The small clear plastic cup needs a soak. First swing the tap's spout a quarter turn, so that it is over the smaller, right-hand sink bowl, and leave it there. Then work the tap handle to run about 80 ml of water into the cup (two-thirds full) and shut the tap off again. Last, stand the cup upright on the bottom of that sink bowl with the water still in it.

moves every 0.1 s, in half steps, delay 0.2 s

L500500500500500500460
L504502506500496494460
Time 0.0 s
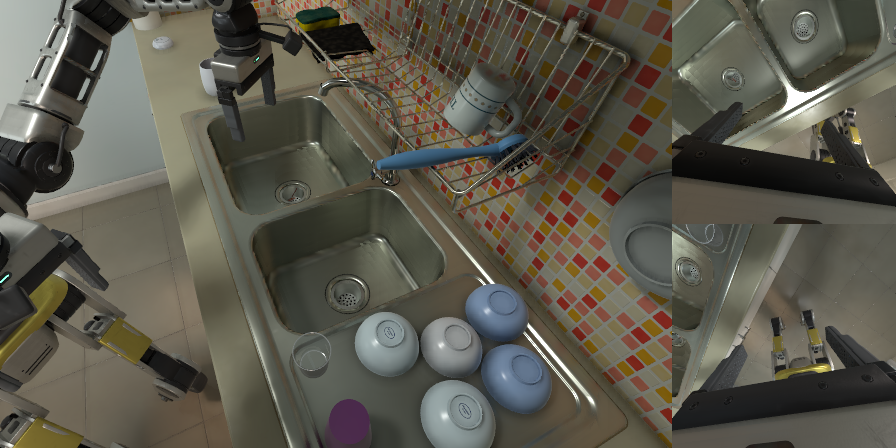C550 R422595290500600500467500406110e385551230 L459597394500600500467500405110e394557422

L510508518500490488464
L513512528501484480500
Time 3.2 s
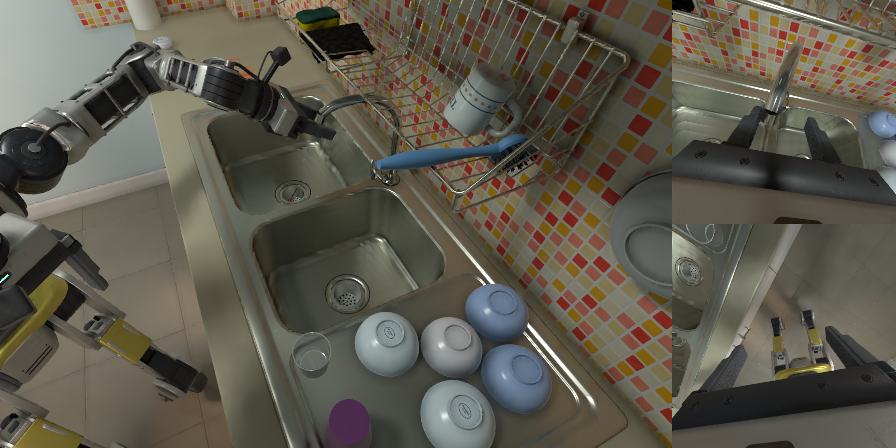C550 R422595291500600500467500406110e385551230 L492609405574558536544500410060e401597432

L529500447
L533500447
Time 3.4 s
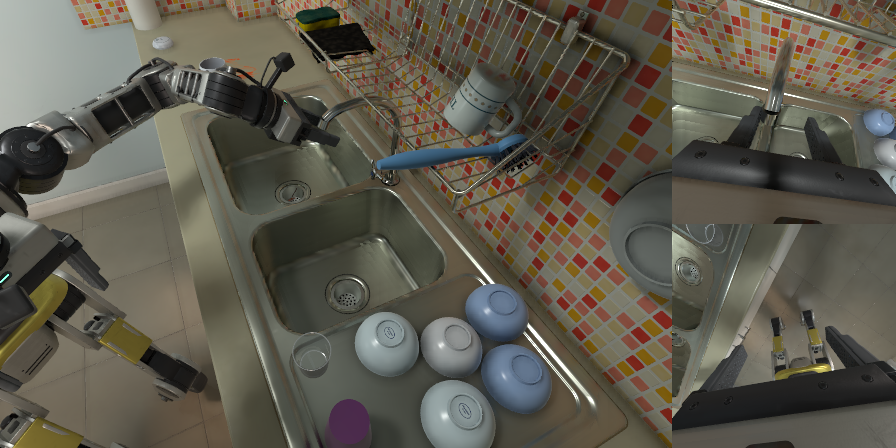C550 R422595291500600500467500406110e385551230 L494609400574558536544500410060e407604429

L533500453
L533500459
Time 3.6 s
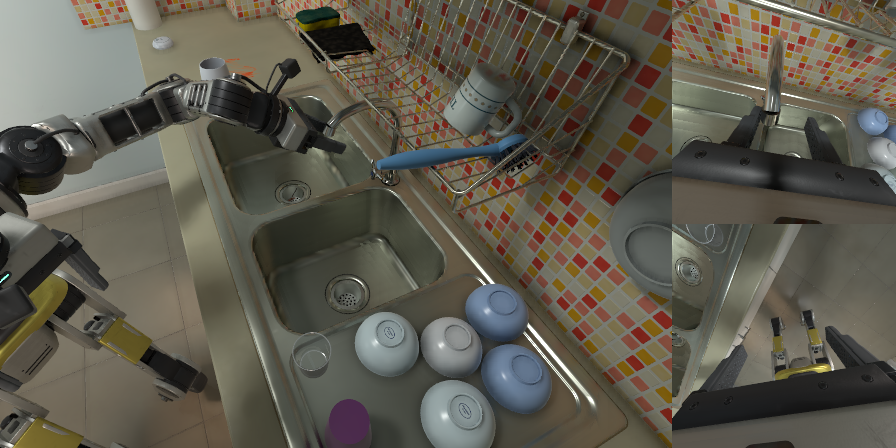C550 R422595291500600500467500406110e385551230 L498609394573558536544500410060e415610423

L535500461
L543500461
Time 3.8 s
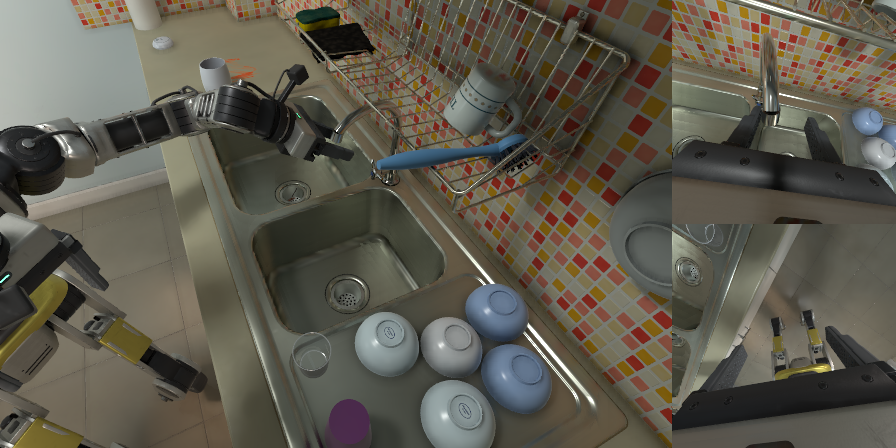C550 R422595291500600500467500406110e385551230 L501609389573558536544500410060e420612418

L553500459
L557500462
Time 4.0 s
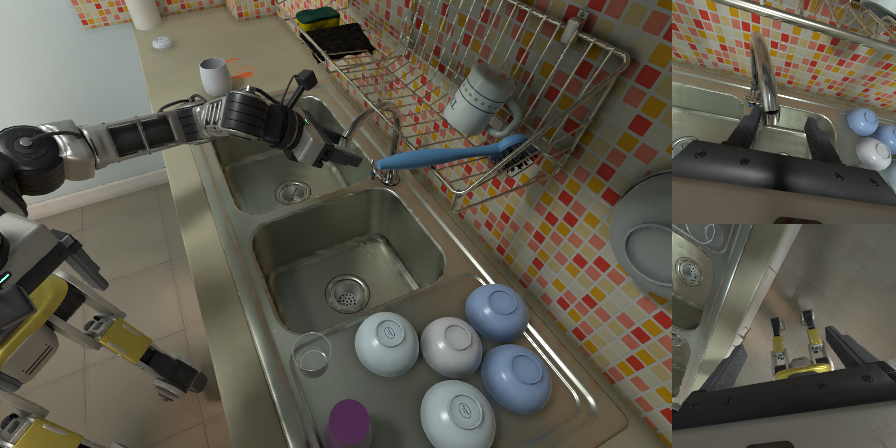C550 R422595290500600500467500406110e385551230 L506609385573558536544500410060e424614413

L555500465
L539500477
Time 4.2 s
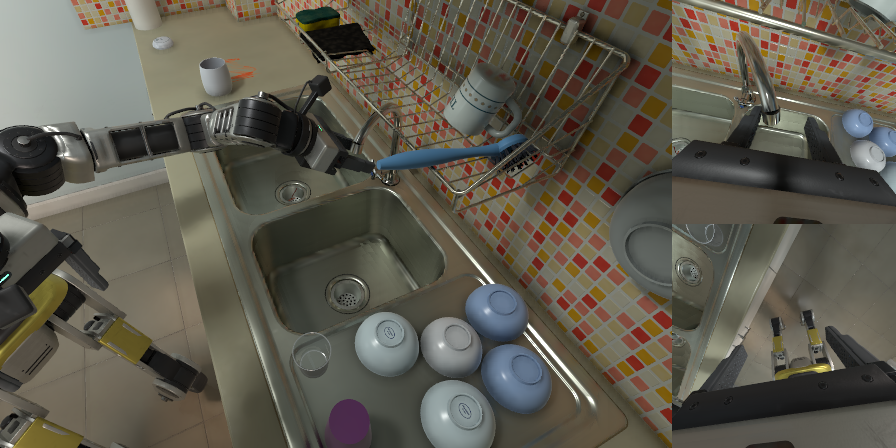C550 R422595291500600500467500406110e385551230 L512609381573558536544500410060e429615407

L516500488
hold
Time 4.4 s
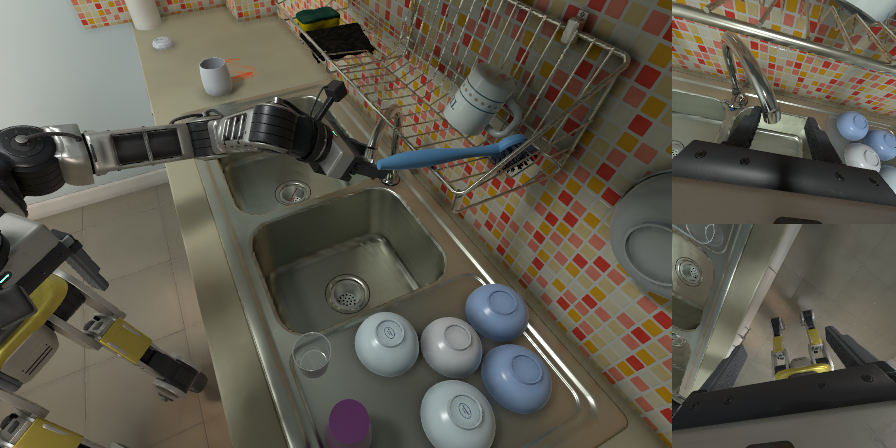C550 R422595290500600500467500406110e385551230 L516609379573558536544500410061e432615402

hold
L496500500
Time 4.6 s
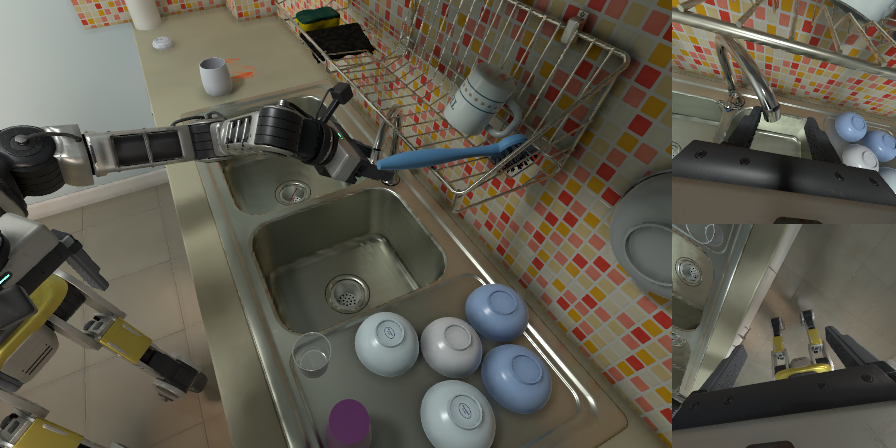C550 R422595291500600500467500406110e385551230 L517609378573558536544500410060e432615402

L474500491
L448500483500500500530e490502516
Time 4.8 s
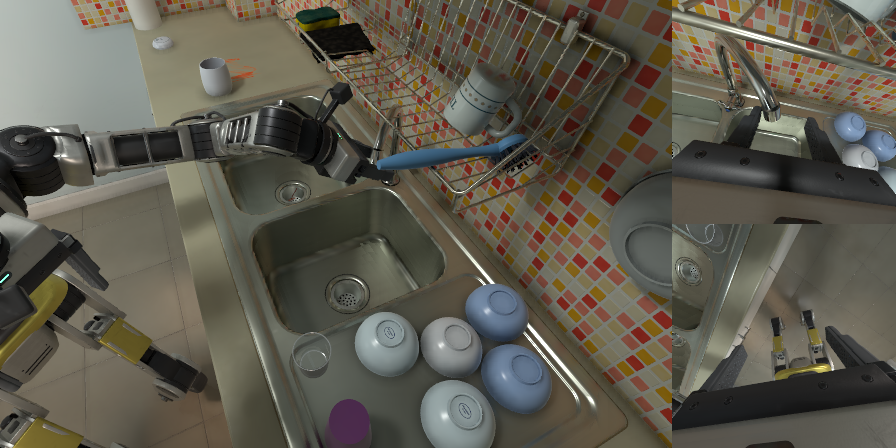C550 R422595290500600500467500406110e385551230 L516609378574558536544500410060e432615402

L427504468500504502500e488502518
L419512452500508504500e490506512
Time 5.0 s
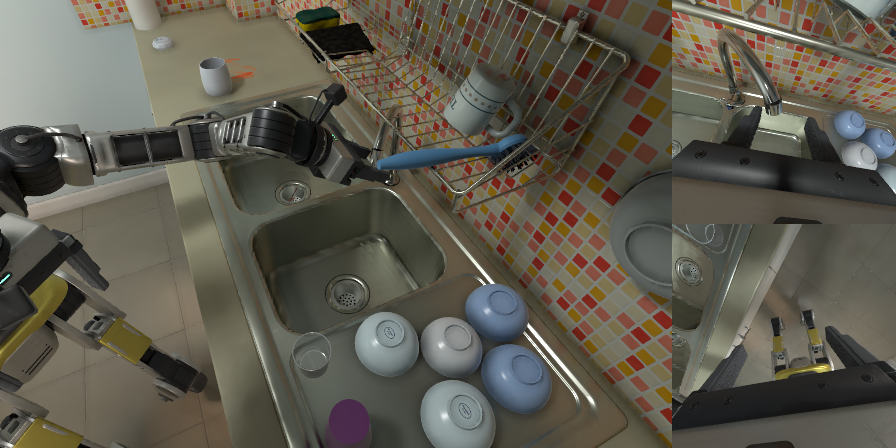C550 R422595290500600500467500406110e385551230 L511609376574557536544500410060e431615404

L430524434500516510500
L446536419500526514500
